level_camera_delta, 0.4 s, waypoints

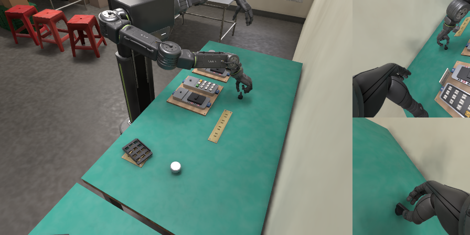R 348 711 890, 0 100 0, 99 0 -14, 21, tips 13 22 104, 20 56 105, 5 56 105, -8 34 55, -18 33 50. L 371 499 1252, 0 100 0, -69 0 73, 81, tips 13 10 103, 18 -89 104, 3 -90 105, -11 -90 102, -24 -88 86. Base. Camera 763, 0 72 70, 100 0 0

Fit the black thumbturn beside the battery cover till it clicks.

R501525500500500499501t500499500i500500499m500500500l500500500 L500500500 B500500500
